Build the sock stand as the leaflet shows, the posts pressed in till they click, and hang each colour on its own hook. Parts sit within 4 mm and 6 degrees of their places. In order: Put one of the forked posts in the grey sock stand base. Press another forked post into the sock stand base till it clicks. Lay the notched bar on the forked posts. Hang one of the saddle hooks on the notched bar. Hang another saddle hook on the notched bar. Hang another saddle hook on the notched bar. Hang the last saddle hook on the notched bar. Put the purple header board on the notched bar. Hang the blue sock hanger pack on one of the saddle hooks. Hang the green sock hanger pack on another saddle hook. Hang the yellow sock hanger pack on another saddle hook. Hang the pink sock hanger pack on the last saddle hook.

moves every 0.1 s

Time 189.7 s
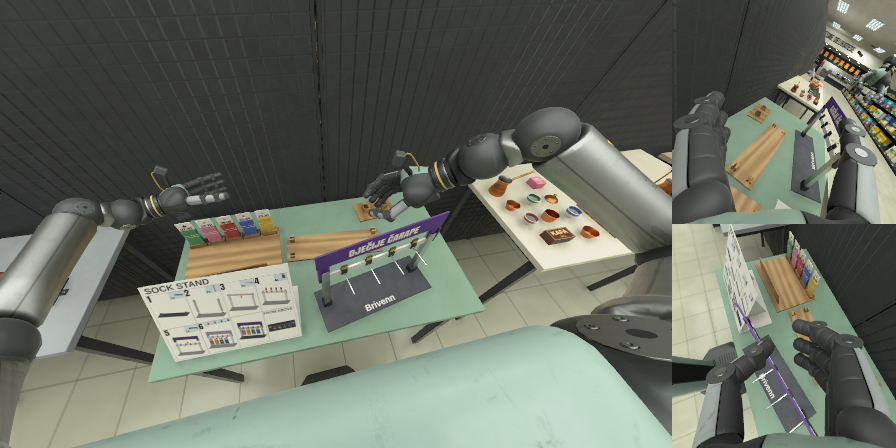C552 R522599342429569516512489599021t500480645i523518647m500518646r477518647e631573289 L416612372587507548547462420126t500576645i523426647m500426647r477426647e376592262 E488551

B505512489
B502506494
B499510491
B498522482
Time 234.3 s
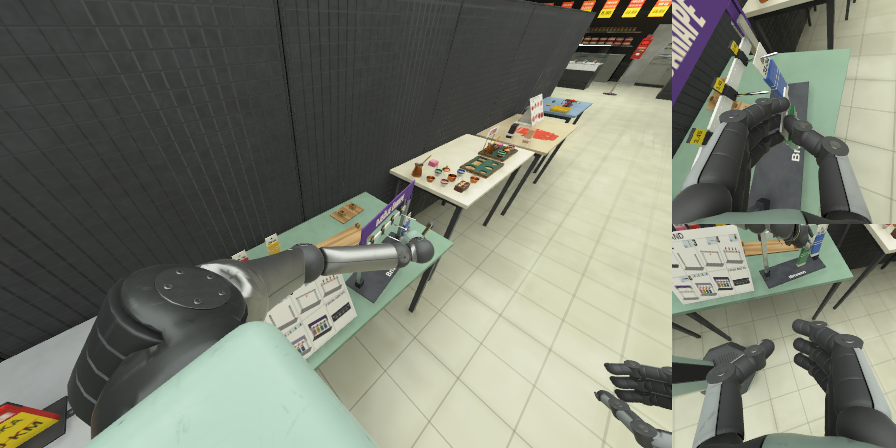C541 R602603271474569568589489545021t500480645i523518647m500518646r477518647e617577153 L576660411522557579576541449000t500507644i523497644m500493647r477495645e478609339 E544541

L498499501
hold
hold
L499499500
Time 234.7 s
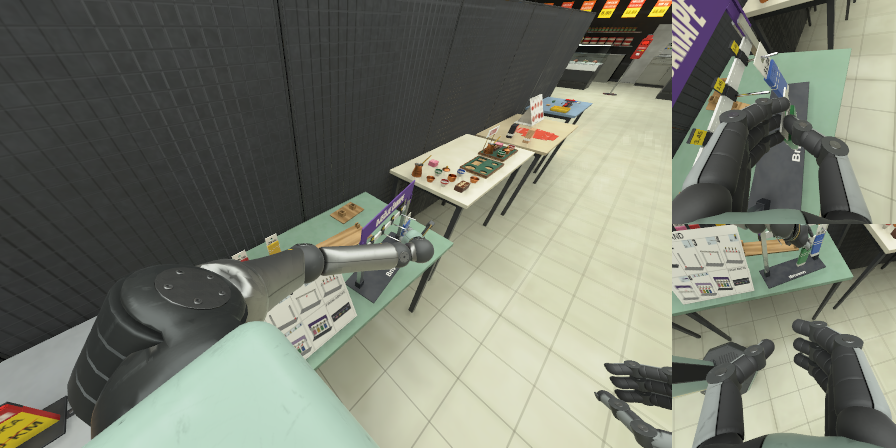C541 R602603271474569568589489545021t500480645i523518647m500518646r477518647e617577153 L575660412522557579576541449000t500507644i523497644m500493647r477495645e478609339 E544541

L500500505500501499500
L501501511500502499500
L502502514500502498500
L502502514500502498500
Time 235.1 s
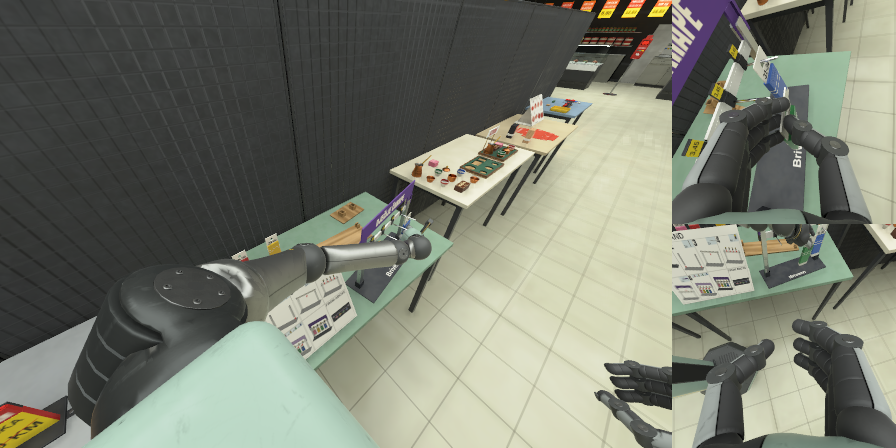C541 R602603271474569568589489545021t500480645i523518647m500518646r477518647e617577153 L577661416525556579576540448000t500507644i523497644m500493647r477495645e479609339 E544541

L501502514500503498500
L501501515500503498500
L498501514
L494500513500501499500
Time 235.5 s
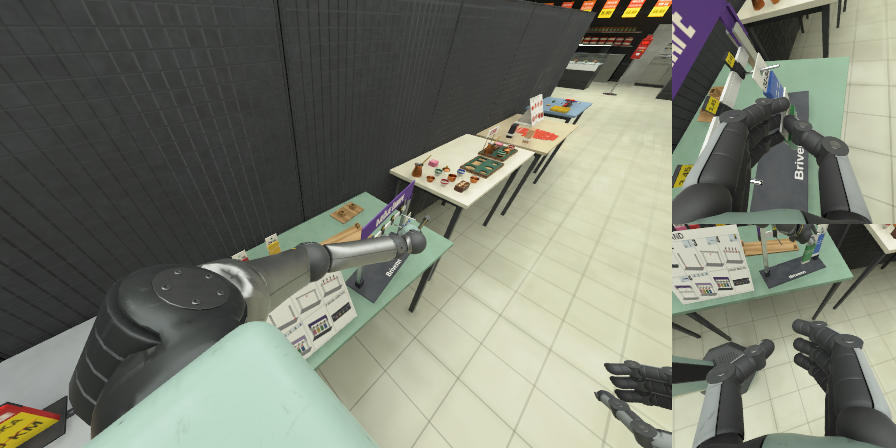C541 R602603271474569568589489545021t500480645i523518647m500518646r477518647e617577153 L577662422529556578575538445000t500507644i523497644m500493647r477495645e481607339 E544541

L490500511500501499500
L487499510
L486499509
L486499509
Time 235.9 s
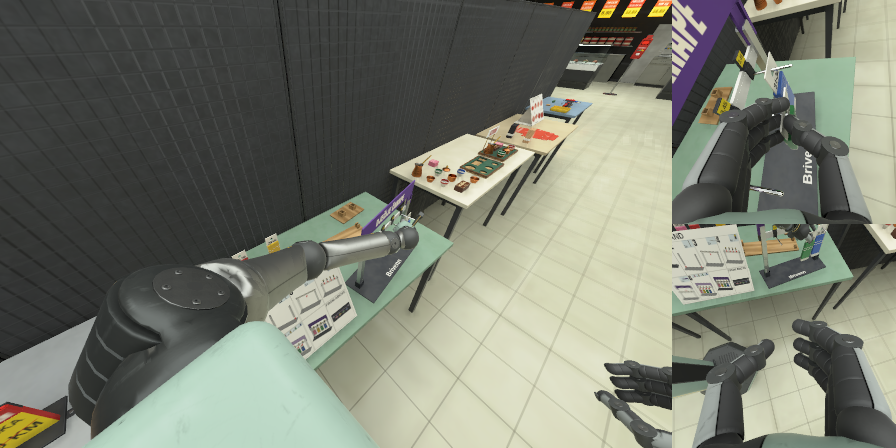C541 R602603271474569568589489545021t500480645i523518647m500518646r477518647e617577152 L573662427530556578574537445000t500507644i523497644m500493647r477495645e478607340 E544541

L486500509e495496505
L487500508
L489500507
L491502505
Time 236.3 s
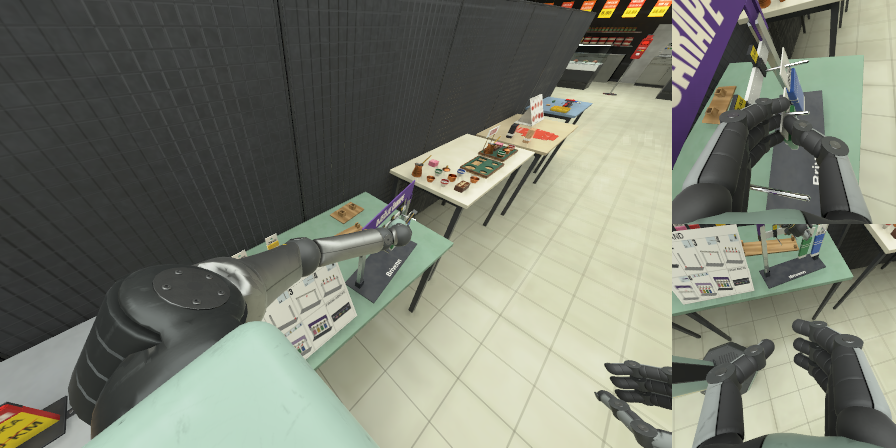C541 R602603271474569568589489545021t500480645i523518647m500518646r477518647e617577152 L568663431530556578574537444000t500507644i523497644m500493647r477495645e475606341 E544541

L493501504
hold
hold
hold
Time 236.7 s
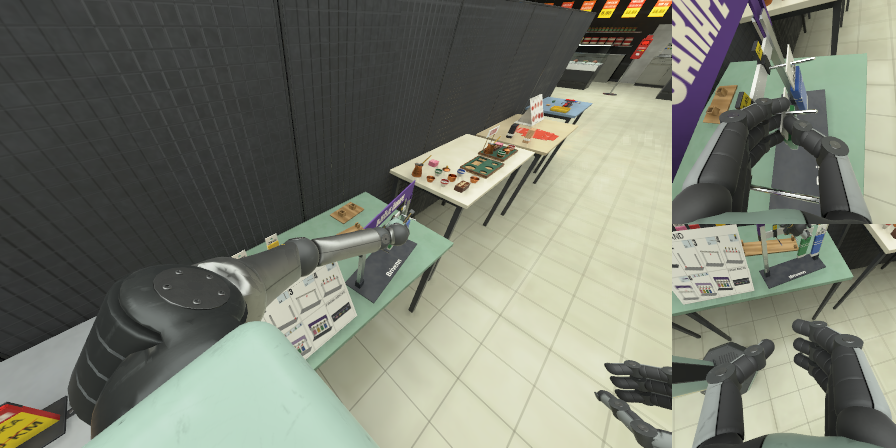C541 R602603271474569568589489545021t500480645i523518647m500518646r477518647e617577153 L567663432530556578574537445000t500507644i523497644m500493647r477495645e475606342 E544541

Lt500497499m500506497r500501500
Lt500501500m500501500r500501500
Li500499500m500499500r500499500
Lt500501500
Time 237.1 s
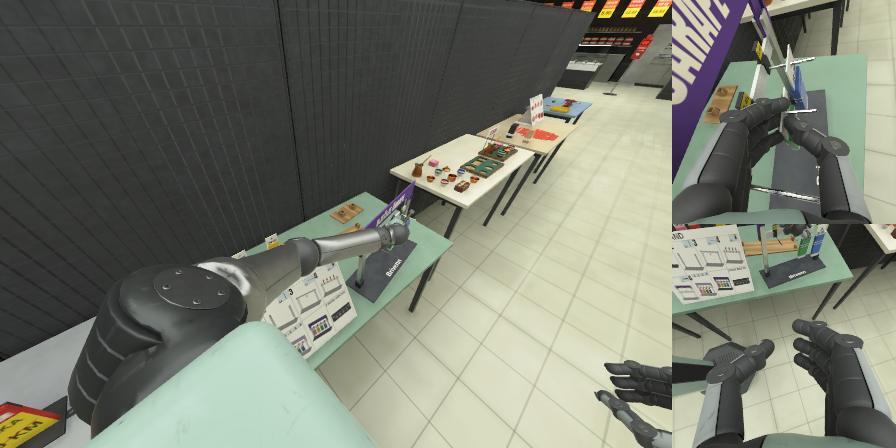C541 R602603271474569568589489545021t500480645i523518647m500518646r477518647e617577153 L567663432530556578574537445000t500509645i523497644m500491647r477495645e475606342 E544541

Lt500501500i500498500m500499499r500498500
Lt500501500i500498500r500498500
Lt500506499i500494500m500495499r500494500
Lt500510500i500490502m500492500r500491501
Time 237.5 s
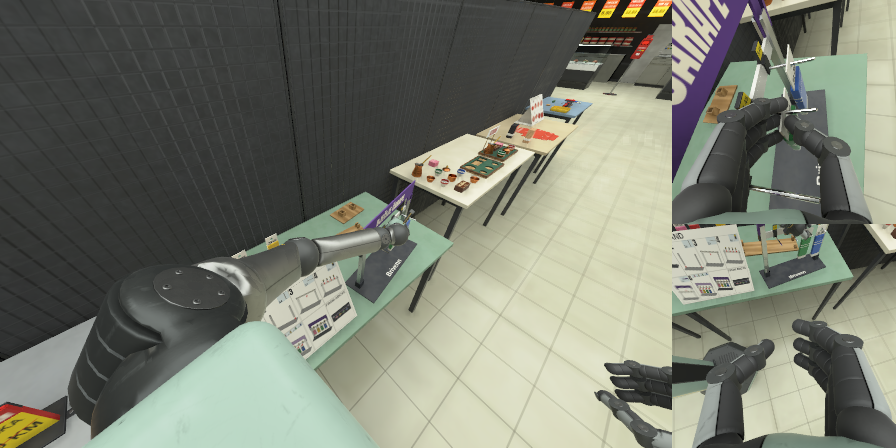C541 R602603271474569568589489545021t500480645i523518647m500518646r477518647e617577153 L567663432530556578574537445003t500510645i523494644m500490646r477492645e475606342 E544541

Lt500510500m500493500
Lt500506501i500493502m500496501r500493502
Li500496501m500499500r500494501
hold
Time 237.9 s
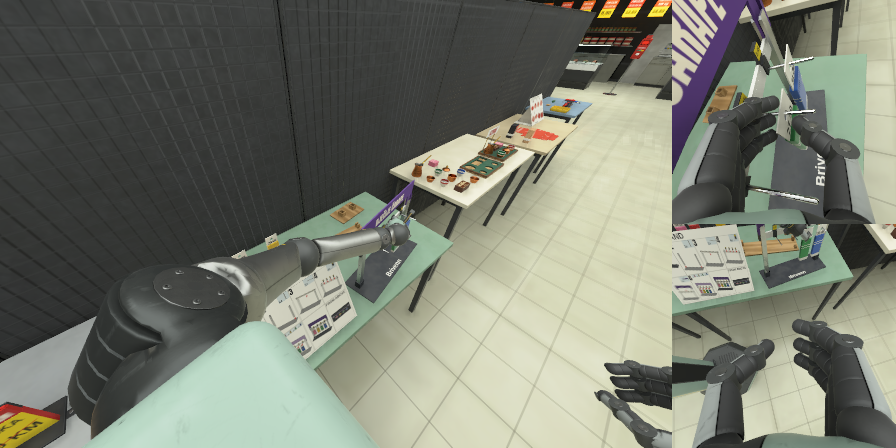C541 R602603271474569568589489545021t500480645i523518647m500518646r477518647e617577153 L567663432530556578574537445018t500518645i523485646m500483647r477486646e475606342 E544541

L495494495r500495501
L490484487
L492472481499500500500i500499500r500496501
L501461480498501499500r500499500
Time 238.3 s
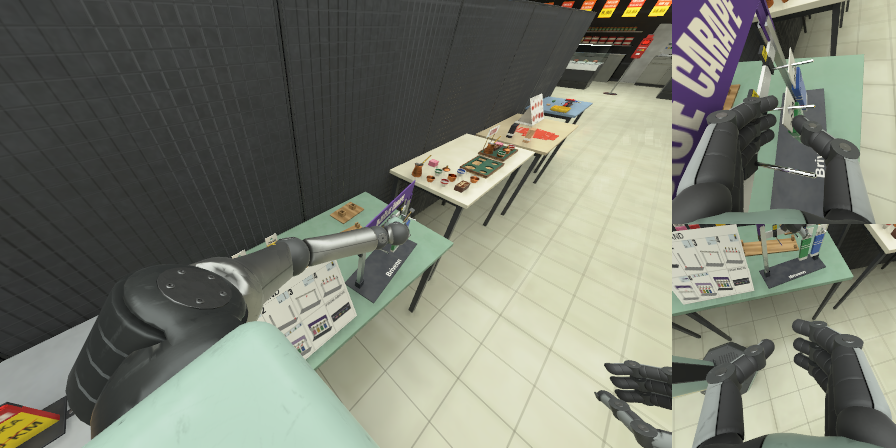C541 R602603271474569568589490545021t500480645i523518647m500518646r477518647e617577152 L565657427530556577574537445018t500519645i523484646m500483647r477481647e467607342 E544541

L510452483r500501499e497493505
L514448486498501498500r500502499e504492505
L510447489r500502500e505495503
L502446489498501498500e503498501
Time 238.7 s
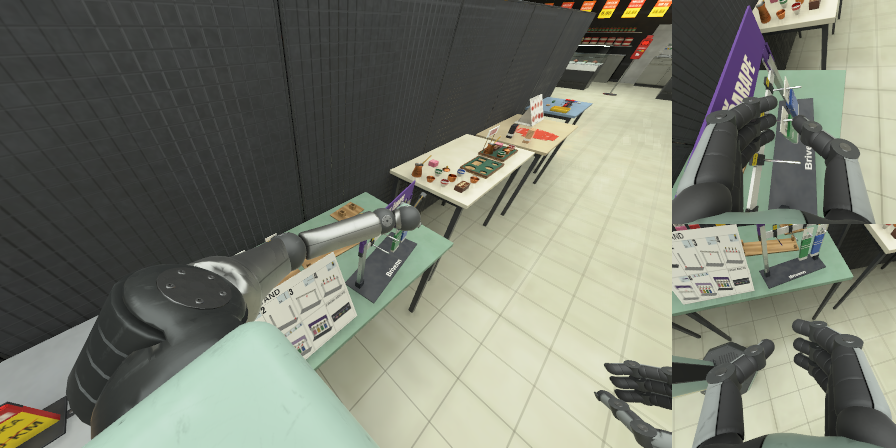C541 R602603271474569568589489545021t500480645i523518647m500518646r477518647e617577153 L570636421532557576575534443018t500519645i523484646m500483647r477482646e466605344 E544541

L487450490498501498500r500501500
L470459492498501498500
L456471495497501498500
L448483497497501498500
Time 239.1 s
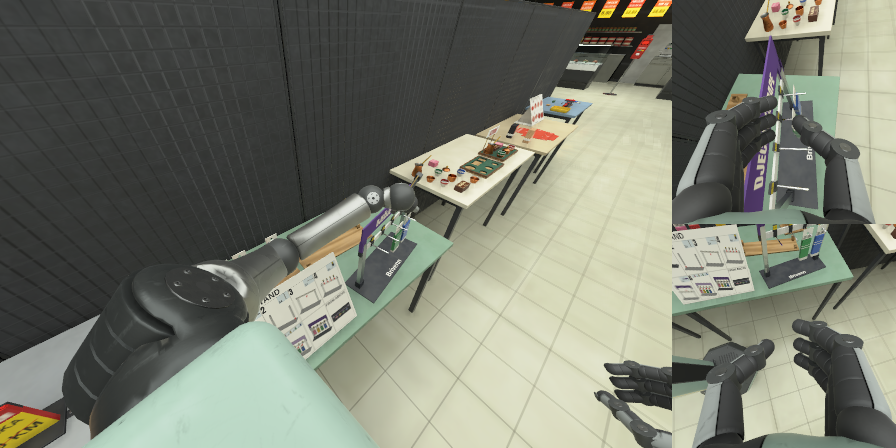C541 R602603271474569568589489545021t500480645i523518647m500518646r477518647e617577153 L559617418535559573575530440018t500519645i523484646m500483647r477483647e461610341 E544541

L445494498
L444501499498500499500e474517483
L445506500497500498500e473514484
L444510500
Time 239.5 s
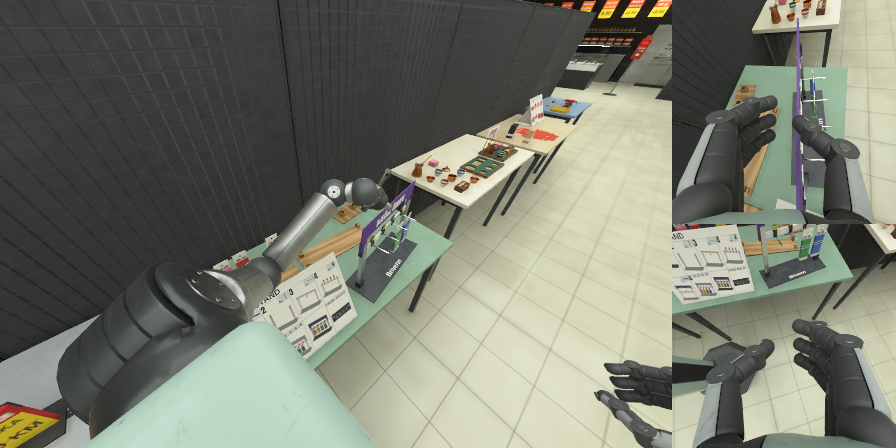C541 R603603272474569568589489545021t500480645i523518647m500518646r477518647e617577153 L535617417537560571575526439018t500519645i523484646m500483647r477483647e449618333 E544541

L444512500498501499500
L445513500498501498500
L446514500498500498500
L447515500498500499500
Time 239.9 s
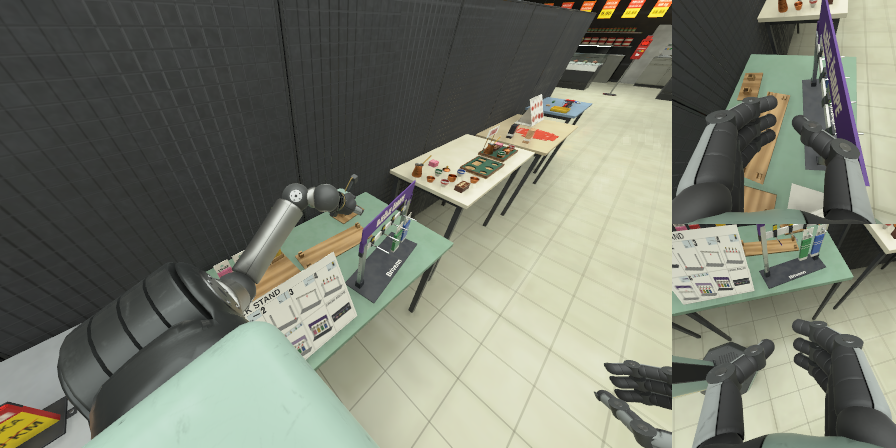C541 R603603272474569568589489545021t500480645i523518647m500518646r477518647e618577153 L511623418539560569575523438018t500519645i523483646m500483647r477483647e434621325 E544541

L447516501498501499500
L447517501498501498500
L447519501498500498500
L447520501498500499500
